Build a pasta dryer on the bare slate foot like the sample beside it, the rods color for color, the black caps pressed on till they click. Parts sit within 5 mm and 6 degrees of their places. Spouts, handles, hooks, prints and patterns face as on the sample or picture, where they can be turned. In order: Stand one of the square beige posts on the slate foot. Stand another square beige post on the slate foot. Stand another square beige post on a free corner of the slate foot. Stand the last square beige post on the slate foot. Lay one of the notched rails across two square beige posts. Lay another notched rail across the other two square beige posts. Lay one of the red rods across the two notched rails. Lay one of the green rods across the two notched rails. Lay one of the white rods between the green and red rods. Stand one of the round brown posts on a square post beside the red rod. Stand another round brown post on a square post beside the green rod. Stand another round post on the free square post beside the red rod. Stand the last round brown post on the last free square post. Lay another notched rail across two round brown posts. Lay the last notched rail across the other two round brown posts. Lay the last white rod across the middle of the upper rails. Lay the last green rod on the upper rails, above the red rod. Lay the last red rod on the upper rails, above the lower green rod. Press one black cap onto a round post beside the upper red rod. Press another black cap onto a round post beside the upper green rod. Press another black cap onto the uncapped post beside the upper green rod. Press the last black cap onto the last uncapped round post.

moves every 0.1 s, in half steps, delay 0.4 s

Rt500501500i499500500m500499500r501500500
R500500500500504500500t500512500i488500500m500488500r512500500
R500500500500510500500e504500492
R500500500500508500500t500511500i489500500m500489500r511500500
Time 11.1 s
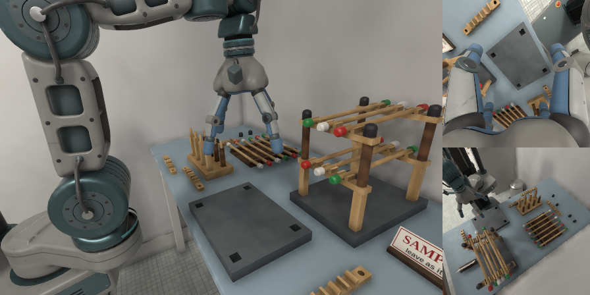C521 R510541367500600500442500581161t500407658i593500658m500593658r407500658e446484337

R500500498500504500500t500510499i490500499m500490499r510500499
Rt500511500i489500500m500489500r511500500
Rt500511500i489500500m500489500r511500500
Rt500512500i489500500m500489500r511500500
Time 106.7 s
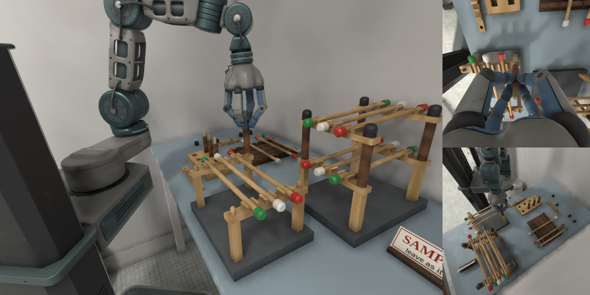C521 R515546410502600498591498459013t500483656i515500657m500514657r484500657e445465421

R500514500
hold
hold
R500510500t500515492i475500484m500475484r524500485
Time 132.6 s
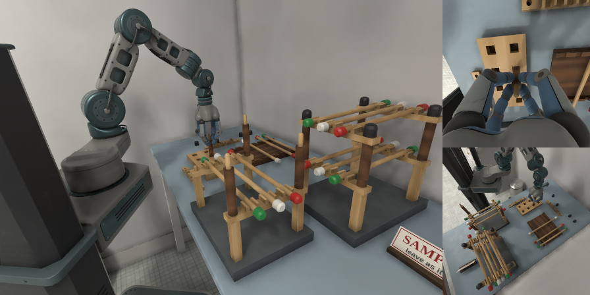C521 R481582481500600500591500459016t500482658i518500658m500517659r483500659e435473447

R498426468
R497428444
R495436422
R495446408
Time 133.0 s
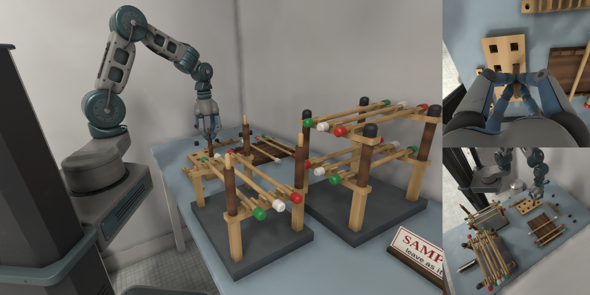C521 R481572480500600500591500459013t500484657i517500657m500515658r485500657e431470444

R495452400
R496458398
R494462396
R496464394
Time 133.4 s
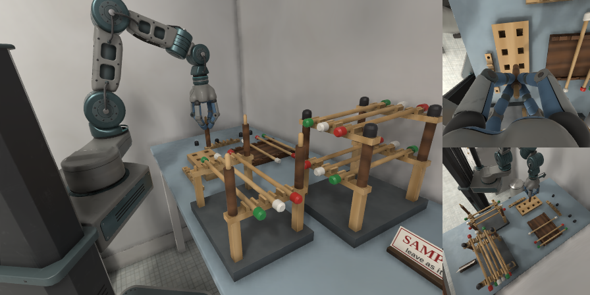C521 R480558465500600501591500459013t500484657i517500657m500515658r485500657e421464434

R496464394
R496466394
R496470394
R496472392
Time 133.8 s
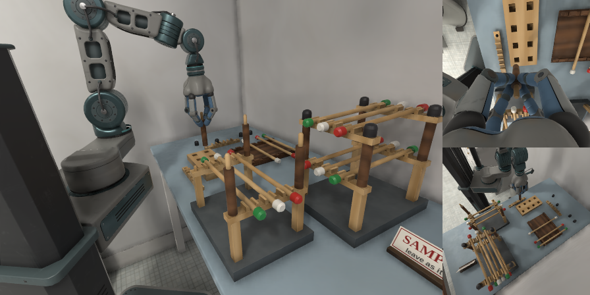C521 R479550442501600501591500458013t500484657i517500657m500515658r485500657e412462427

R496474392
R496478392
R495486400
R495494412e530494498
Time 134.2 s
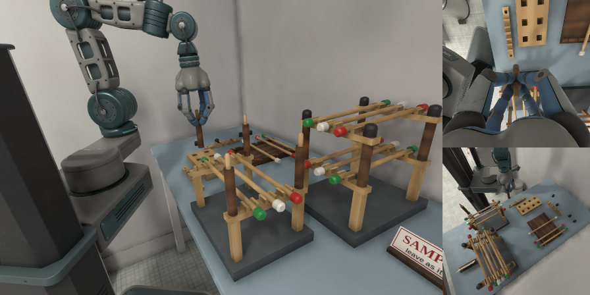C521 R478543419500600501591500459013t500484657i517500657m500515658r485500657e408463427

R497504430
R497514450
R500516474
R502514490
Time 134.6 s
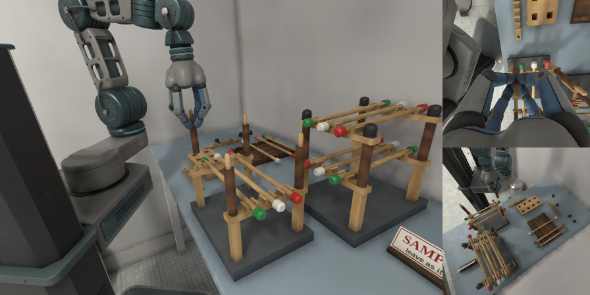C521 R477539398500600501591500459013t500484657i517500657m500515658r485500657e412463429

hold
R500502500t500520488r532500477
hold
hold
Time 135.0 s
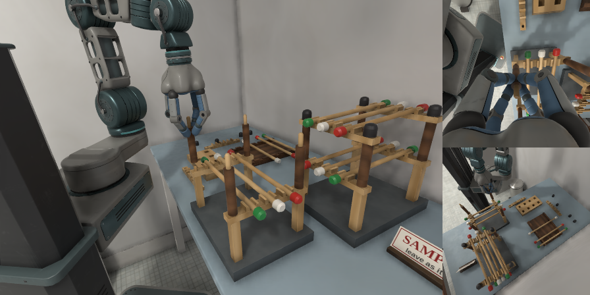C521 R476542391500600500591500458013t500484657i517500657m500515658r485500657e416462428

R502504500498500498500
R502510502
R500514502498500498500
R500518500
R500522500
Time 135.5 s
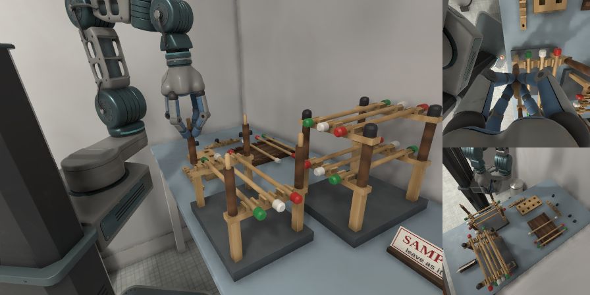C521 R476542391500600500591500459013t500484657i517500657m500515658r485500657e416462428

R500522500
R498524502
R498524502
hold
